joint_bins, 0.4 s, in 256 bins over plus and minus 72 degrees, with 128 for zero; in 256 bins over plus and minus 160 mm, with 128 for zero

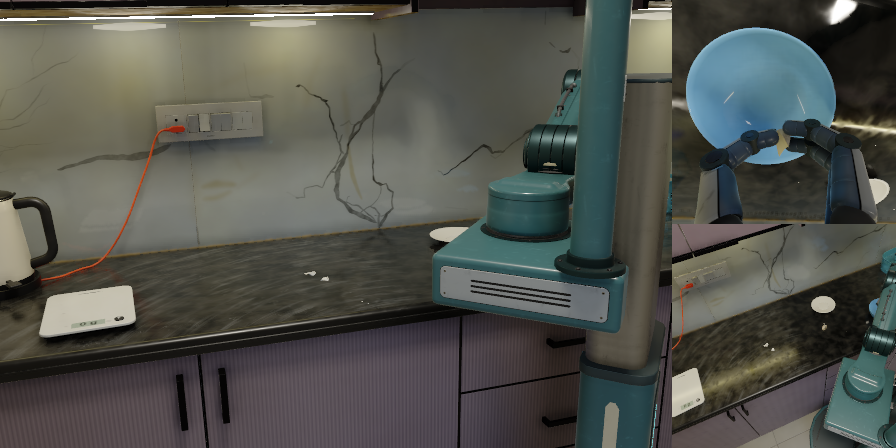R joints 97 -4 59 62 1 61 -150, 30 -564 947, 2 3 -100, 54 84 4, 3, tips 0 -12 108, 10 6 109, -10 6 109. Torso joints 752. Camera -176 1020 1349, 48 -84 -25, -87 -49 -3

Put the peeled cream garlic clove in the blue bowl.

128 131 152 108 128 124 125 0 128 128 128 128 128 128 128 128 128 128
